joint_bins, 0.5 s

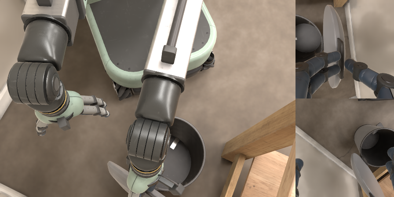R joints 23 103 53 0 -103 -113, 474 -351 684, 0 0 -100, 0 100 0, 126, tips 0 -75 146, 12 74 147, -12 74 147. L joints -35 94 257 -2 -75 160, 671 -256 634, 28 -16 -95, 53 -80 29, 5, tips 0 8 144, 12 -14 146, -12 -14 146. Torso joints 311. Camera 678 -245 1359, -27 10 -96, 35 94 0

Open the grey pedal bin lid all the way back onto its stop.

128 128 128 128 128 128 255 128 128 128 128 128 128 128 128 128 131 149 118 129 107 125 130 128 153 129 128 109 129 128 109 129 128
